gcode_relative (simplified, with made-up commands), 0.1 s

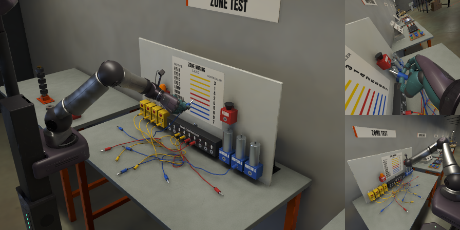R 616 -218 326, 83 -27 -49, -34 -94 -5, 3, tips 17 33 107, 18 57 109, 7 45 62, -10 44 55, -22 42 51. Base. Camera -447 -1404 1077, 56 69 -45, 77 -64 -2

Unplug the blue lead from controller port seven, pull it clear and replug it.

G91 G1 X-0.9 Y-4.6 Z23.4 A-1.3 B-1.2 C-1.0 S0.0
